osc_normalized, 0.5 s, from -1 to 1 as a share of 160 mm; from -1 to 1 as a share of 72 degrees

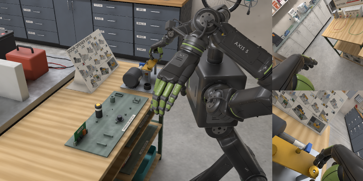R 182 -692 125, 2 -1 -100, 85 -53 2, 33, tips 15 23 124, 24 71 125, 6 71 125, -10 41 66, -22 40 59. L 268 415 509, 0 1 -100, -77 -64 -1, 96, tips 15 12 123, 21 -106 124, 4 -106 125, -13 -107 122, -28 -104 102. Base. Camera 385 1085 939, -3 -86 -51, -100 5 -1

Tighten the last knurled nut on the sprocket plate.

[0.002, 0.009, -0.004, -0.007, 0.004, 0.568, 0.31, 0.000, 0.000, 0.000, 0.000, 0.000, 0.000, 0.000, 0.000, 0.000, 0.000, 0.000, 0.000, 0.005, -0.007, 0.004, 0.005, -0.002, -0.001, 0.000, 0.000, 0.000, -1.00, 0.000, 0.000, 0.000, 0.000, 0.000, 0.000, 0.000, 0.000, 0.000, 0.000, 0.000, 0.000, 0.000, 0.000, 0.000, 0.000, 0.000, 0.000]
